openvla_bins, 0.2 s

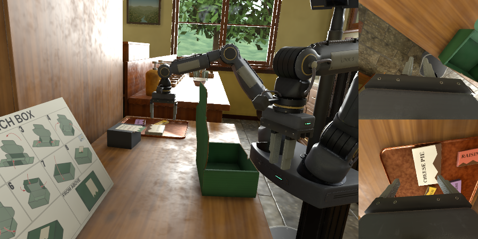R -80 -15 1331, -5 96 26, -99 -8 10, 102. L 234 96 621, -4 96 26, -41 -26 87, 26. Base. Camera 419, 5 -96 -26

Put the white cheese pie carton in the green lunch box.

128 128 128 128 128 128 236 128 128 128 128 128 128 60 129 124 130
